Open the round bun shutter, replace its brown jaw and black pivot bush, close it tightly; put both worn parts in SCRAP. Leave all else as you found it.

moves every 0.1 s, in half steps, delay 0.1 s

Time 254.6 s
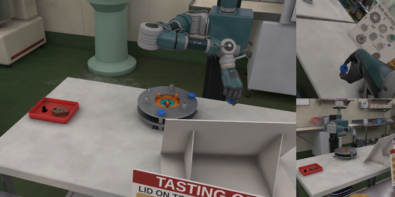C532 R592664512500600500519500402016t515523624i515566625m507543565r491540558l479539553e503604543

R402452498500476500500r499501499l500501499
R401456501500476500500
R399460503500476500500t501510498i502490498r499501499l500501499
R398464507500476500500t501508498i502492498r500502499
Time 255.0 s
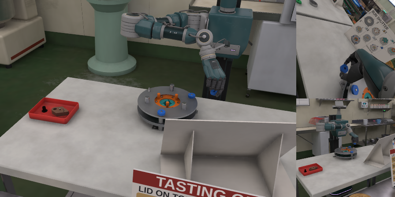C532 R572654512500600500536500407016t515524624i515566625m507544563r490541557l479541552e484601566

R396468511500476502500i501492498
R395472514500474502500t501510498i501490497
R395476518500474500500t501509499i501492498
R396480522500476500500
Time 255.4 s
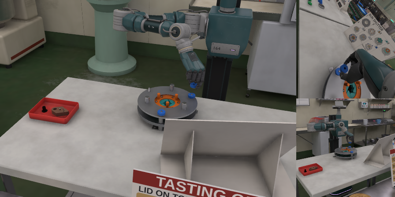C532 R548646514500600500553500415016t515524624i515566625m507544563r490543556l478541551e474603589

R397482528500476502500
R398488532500474502500
R398496533500474502500
R404504532500476502500
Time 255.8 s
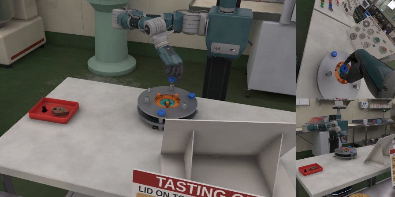C532 R526642520500600500567500426016t515524624i516566625m507544563r490543556l478541551e472607607

R414514531500478502500t501511498i501491498
R435522525500482500500t501513497i501489497
R456530518500488500500t501508498i501492498m500501500
R479532510500492502500t500508498
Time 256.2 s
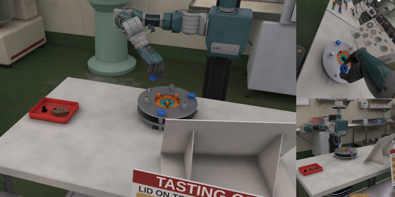C532 R508645526500600499578499437016t515524624i515566626m507544563r490543556l478541551e472610617

R493530505
R500518502
hold
R502500502
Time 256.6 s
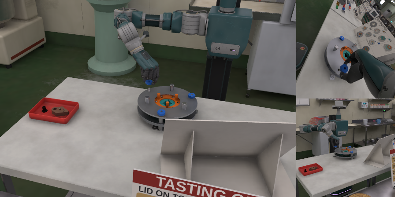C532 R504651527500600500580500440017t515524624i515566626m507545563r490543556l478541551e472610618

hold
R502500502
R504504501
R504510501498498500500
R504514501
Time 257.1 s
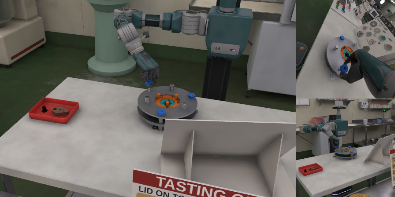C532 R505651527500600499580500440017t515524624i515566626m507545563r490543556l478541551e472611618

R504512501
R504510501
R502508502
R502508502
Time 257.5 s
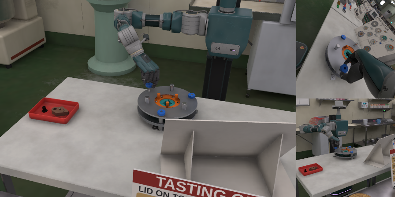C532 R505654527500600499581500441017t515524624i515566626m507545563r490543556l478541551e472611619

R502508502
hold
hold
hold
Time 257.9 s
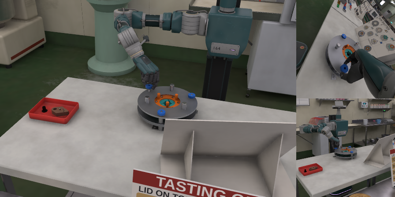C532 R505656527500600499581500441016t515524624i515566626m507545563r490543556l478541551e472611619

R502502502504500497500t502508499
R502506500507500495500
R502510500508500497500
R500508502504506499500
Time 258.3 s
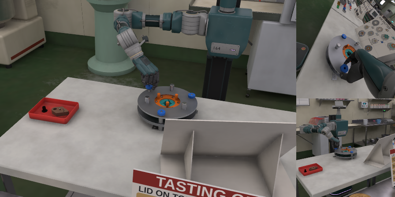C532 R505656527502600502581500441017t515524624i515566626m507545563r490543556l478541551e472611618

R502504502500536500500
R502500502500568500500t501508498i501491498
R502498502500586500500t502510497i501489497
R502500502500590500500t502512497i501486496
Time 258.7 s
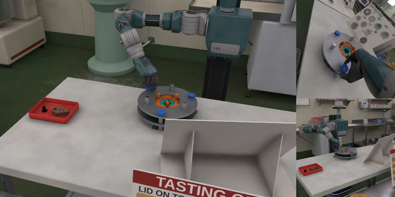C532 R505657527503600503558500419016t515525624i515567626m507545563r490543556l478541551e472611622

R504500499498590500500t503513497i502484495
R504498499498584500500t503515497i503483495
R502498500498554500500t502517496i503481494
hold
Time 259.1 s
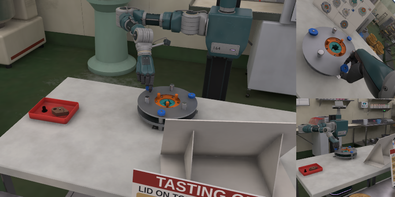C532 R505658526504600500502500400015t515525624i515566625m507545563r490543556l478541551e474611628

Rt502514496i502485495
R502498502t502508498i501490498
R505498505500500502500t501505499i501494499
R517496517501500504500t500502500i500498500
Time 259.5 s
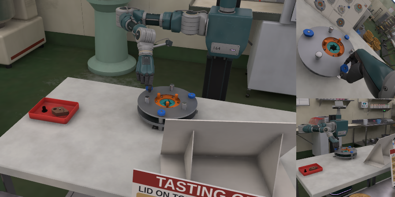C532 R504658526504600499498499400016t515525624i515566625m507545563r490543556l478541551e474611628

R523496529501500508500t499500500i500499500
R487498533t500497500i501499499
R449500521t500496500i501496499
R453500484t500496500i500493498
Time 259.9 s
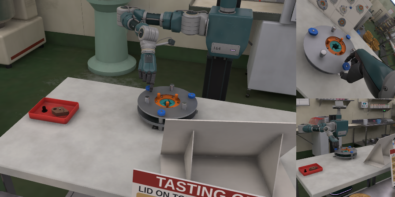C532 R506657530500600500499500400021t515525624i515577627m507545563r490543556l478541551e474611631

R494500452t500498500i500488498
R546500448i500497499m500500501r500500501l500500501
R572500472i500501500m500499505r500500503l500499503
R554498521t504505500m500498506r500499504l500499503
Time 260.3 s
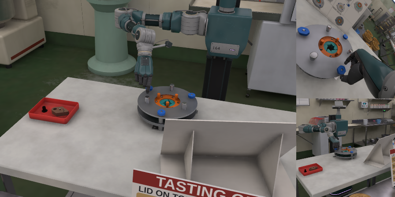C532 R502657524500600500498500400024t511518624i515569625m507545563r490543556l478541551e473611624

R511498553t507512500r500500503l500500503
R457498556t502505500m499500504r500500502l500500502
R432498530t500501500m499500504r500500502
R448502482t499499500l500500502
